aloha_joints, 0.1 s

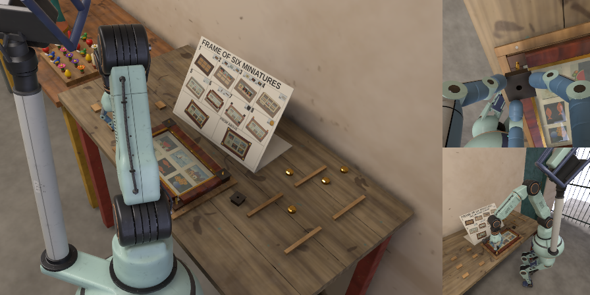R joints -38 19 105 -8 49 121, 357 284 109, 0 0 -100, 21 -98 0, 32, tips 0 -21 145, 22 13 146, -22 13 146. Torso joints 220. Base. Camera -587 -374 1075, 69 23 -69, 33 -94 1
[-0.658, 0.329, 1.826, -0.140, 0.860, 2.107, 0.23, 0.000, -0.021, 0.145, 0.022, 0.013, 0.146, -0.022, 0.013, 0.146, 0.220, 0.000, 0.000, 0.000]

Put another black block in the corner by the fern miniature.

[-0.652, 0.355, 1.850, -0.139, 0.797, 2.114, 0.12, 0.000, -0.016, 0.143, 0.014, 0.008, 0.142, -0.014, 0.008, 0.142, 0.220, 0.000, 0.000, 0.000]
